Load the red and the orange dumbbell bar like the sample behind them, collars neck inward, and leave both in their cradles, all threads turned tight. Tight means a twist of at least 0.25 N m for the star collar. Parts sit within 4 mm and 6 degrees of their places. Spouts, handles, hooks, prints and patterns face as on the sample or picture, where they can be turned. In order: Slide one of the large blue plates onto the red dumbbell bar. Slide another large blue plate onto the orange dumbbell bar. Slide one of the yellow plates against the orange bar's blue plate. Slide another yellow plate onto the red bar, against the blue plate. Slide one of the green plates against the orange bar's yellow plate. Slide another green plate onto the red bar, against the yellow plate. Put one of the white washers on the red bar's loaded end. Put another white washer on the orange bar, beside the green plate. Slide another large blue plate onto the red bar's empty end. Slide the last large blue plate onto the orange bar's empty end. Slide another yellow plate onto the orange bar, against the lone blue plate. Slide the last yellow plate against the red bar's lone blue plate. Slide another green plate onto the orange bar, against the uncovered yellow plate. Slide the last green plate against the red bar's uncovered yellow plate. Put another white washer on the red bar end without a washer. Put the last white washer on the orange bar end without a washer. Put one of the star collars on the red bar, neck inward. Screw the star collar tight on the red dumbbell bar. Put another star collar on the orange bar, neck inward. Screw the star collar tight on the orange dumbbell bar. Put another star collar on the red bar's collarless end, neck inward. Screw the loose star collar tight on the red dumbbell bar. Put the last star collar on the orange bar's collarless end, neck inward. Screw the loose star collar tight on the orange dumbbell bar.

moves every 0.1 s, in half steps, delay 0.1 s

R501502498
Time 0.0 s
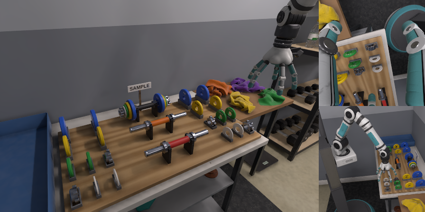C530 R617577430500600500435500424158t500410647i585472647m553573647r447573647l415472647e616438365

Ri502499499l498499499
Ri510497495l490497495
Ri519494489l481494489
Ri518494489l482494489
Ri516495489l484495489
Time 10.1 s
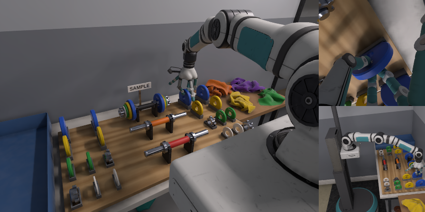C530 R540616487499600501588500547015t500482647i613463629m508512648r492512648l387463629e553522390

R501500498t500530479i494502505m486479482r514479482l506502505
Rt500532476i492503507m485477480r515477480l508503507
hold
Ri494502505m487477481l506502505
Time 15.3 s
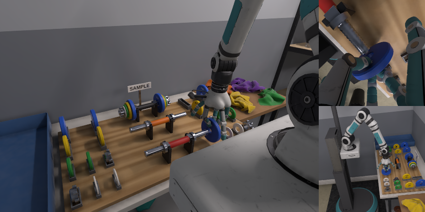C530 R556612405500600500588500547011t500484646i591470645m507510646r493510646l409470645e560462357

Rm494474483r507474482
R501498498
hold
hold
R500496500
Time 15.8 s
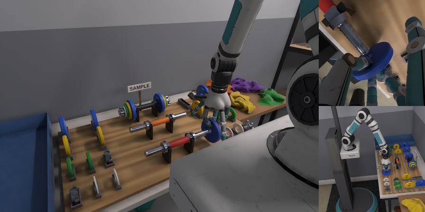C530 R556612405500600500588500547011t500484646i591470645m507510646r493510646l409470645e560462357

R497498497499500502500
R493502496499500504500
R492500493r506474483
R492496493
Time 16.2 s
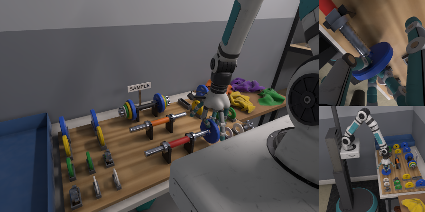C530 R555613405499600499588502547011t500484646i591470645m507510646r493510646l409470645e560462358

R494494494
R492496493
R485496489
R478496485
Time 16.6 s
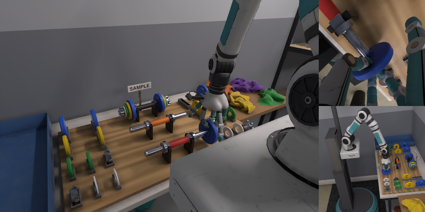C530 R553613404499600500588502547011t500484646i591470645m507510646r493510646l409470645e559462357

R469498480t500532475m495474483r505474483
R463498478
R461498477
R463498478
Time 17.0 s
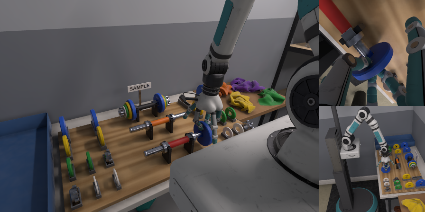C530 R546612400499600500588501547011t500484646i591470645m507510646r493510646l409470645e556461355

R469498480
R476498484
R486498490
hold
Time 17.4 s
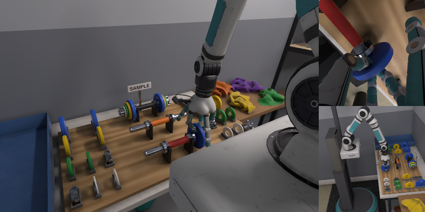C530 R540612397499600499588501547011t500484646i591470645m507510646r493510646l409470645e552460354

hold
hold
R499504497t500517490m495488493r505488493
Rt500501500m500499500r500499500
R499504497t500499500m501500500r499500500
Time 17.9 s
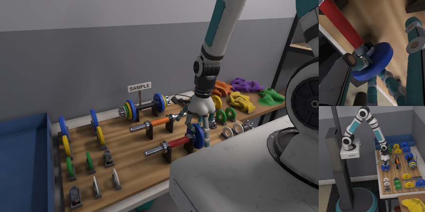C530 R539613396498600499588502547012t500484646i591470645m507511646r493511646l409470645e551460354

R499504497m501500500r499500500
Rt500500499m501500499r499500499
Rt500499499m501500499r499500499
Rt500495499i501500499m504503499r497503499l499500499
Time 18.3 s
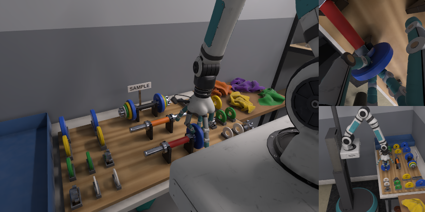C530 R539613396498600499588502547016t500482647i591470645m508512647r492512647l409470645e551460354

R503500499t500490500i511497493m508509500r492509500l489497493
R503486499t500488500i513496492m509511500r491511500l487496492
R502474501t500494501i513496492m505507501r494507501l487496492
R507470519t500500501i511496491r498503500l489496491
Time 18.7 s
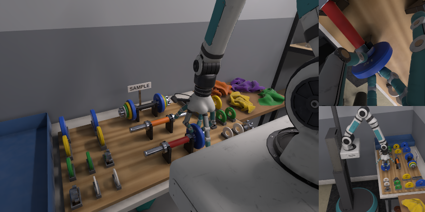C530 R539611396498600499588502547036t500471646i601467639m515520646r485520646l399467639e551460353

R514474542502500501500t500503500i507498494l493498494
R522484570503500503500t500503500
R527494590505500504500i507498493l493498493
R530500599506500502500m500499500
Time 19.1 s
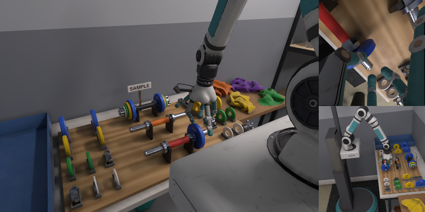C530 R542606408497600501588502547038t500473647i607465635m516522647r485521646l393465634e554459352

R530502597508500502500
R529502597508500502500i504499496l496499496
R529500597510500503500
R529500597509502505500
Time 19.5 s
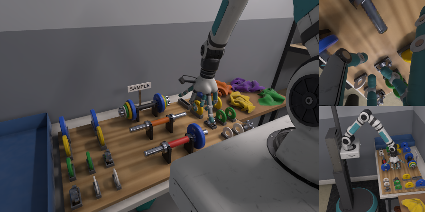C530 R548606430495600506588502547036t500474647i609465633m516521647r485521646l391465633e558465361

R529500595509502505500
R530502597510500503500
R529502597511500504500
R527500596511500504500
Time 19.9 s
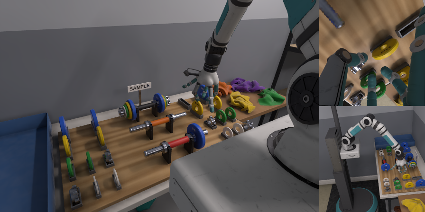C530 R555606452492599512588501547036t500474647i609465633m516521647r485521646l391465633e562474370

R529500595510500503500
R529502597510500503500
R529502597510500503500
R529502597510500503500
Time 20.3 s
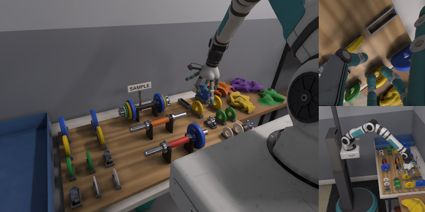C530 R561606474490598518588501547036t500474647i609465633m516521647r485521646l391465633e565486378

R527502594507500504500
R524502585506500502500
R521502575506500502500
R516504557506500502500
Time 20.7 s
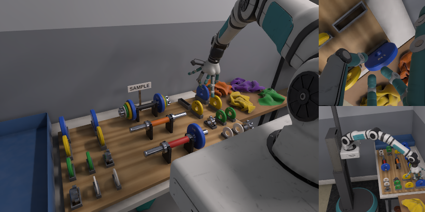C530 R567606495488597522588501547036t500474647i609465633m516521647r485521646l391465633e569503387

R512508537
R506506521
hold
hold
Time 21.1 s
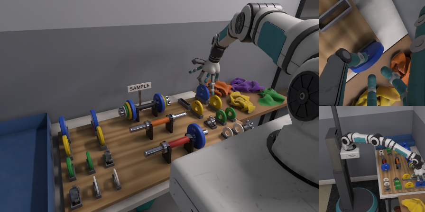C530 R569608502487596523588500547036t500474647i609465633m516521647r485521646l391465633e570518390

hold
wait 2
R497500497
hold
hold
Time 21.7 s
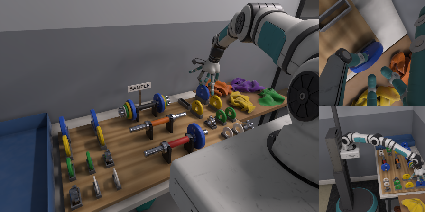C530 R569607502487596524588500547036t500474647i609465633m516521647r485521646l391465633e570518390

R501502496t500501500m499500500
R501516496t500504500m497497500r501498501
R501530498498500499500t500505500m497496500r502497501
R501534498t500505500m497496500
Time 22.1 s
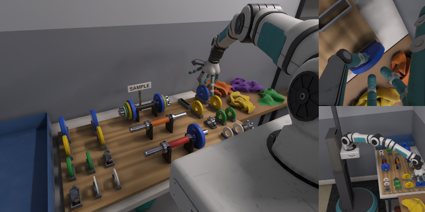C530 R569610502487596524588500547034t500476647i609465633m514520647r485521647l391465633e570518390

R499528497t500505500m497495500r503495500
R499518497t500505500m497495500r504495500
R499512497t500505500m497495500r504495500
Rt500501499m496495499r504495499
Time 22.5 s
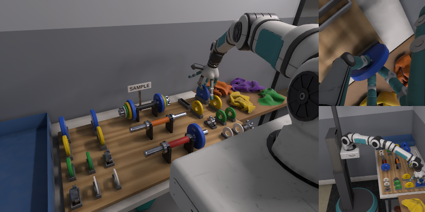C530 R569615502487597523588501547022t500482647i609465633m511515647r488516647l391465633e570524391

Rt500500499m496495499r504495499
Rm499499499r504495499
Rr503496500
R501500496t500507497m497495497r502496497
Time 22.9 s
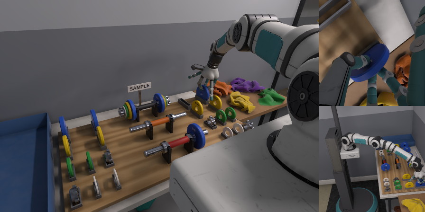C530 R569616502487596523588500547016t500481647i609465633m509512647r492512647l391465633e570525391

Rt500519489i501499499m490486490r508488490l499499499
Rt500529480i499500501m485478483r513480482l501500501
Rt500530477i496501503m484477481r514478481l504501503
Rt500529478i495502504m486478482l505502504
Ri494502504l506502504
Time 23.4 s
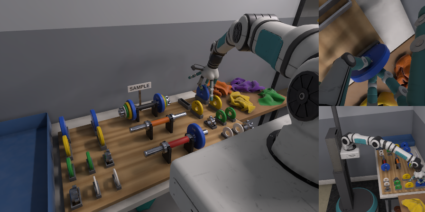C530 R569616502487597523588500547011t500484646i607465635m506510645r494510645l393465635e570524391

Ri494502504l506502504
Ri494502504r513478482l506502504
Ri493502504m487477482l507502504
hold
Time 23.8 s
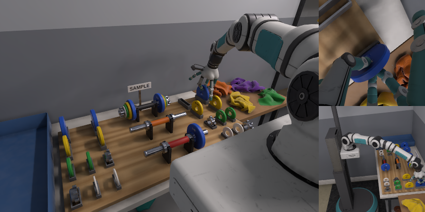C530 R569616502487597523588500547011t500484645i600468640m506510645r494510645l400468640e570524391

Ri495502503r512478482l505502503
Ri495502503l505502503
hold
hold
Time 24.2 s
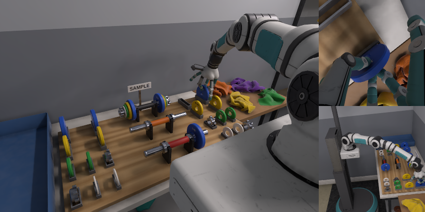C530 R569616502487596523588500547011t500484645i593470643m506510645r494510645l407470643e570524391

hold
hold
R501496498
Rm488476482r511478483
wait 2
R499492497
R499488497
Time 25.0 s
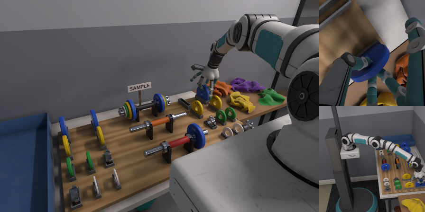C530 R569616502487597523588500547011t500484646i591471645m506510645r493510645l409471645e570524391

R499476497
R501460496
R500444494m489476481
R497430489
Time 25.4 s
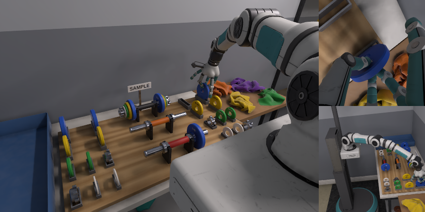C530 R569611502487597523588500547011t500484646i591471645m506510646r493510645l409471645e570521391

R486420471498500499500
R477420451
R468434429
R459450416498500499500m490475481r511477483
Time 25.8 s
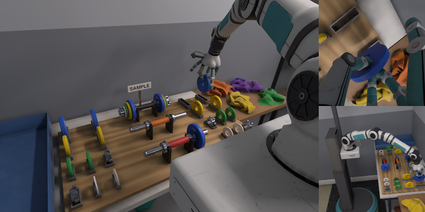C530 R566596495488597522588500547011t500484646i591471645m506510646r493510645l409471645e569503386

R455466409
R454478404498500499500
R453488402496500499500
R454494400
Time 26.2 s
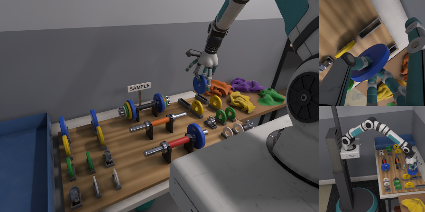C530 R556590475488597522588500547011t500483646i591471645m506510646r493510646l409471645e564480375

R453502402498500499500
R455510402496500499500
R456524407
R458540414498500499500m491475480r510477482
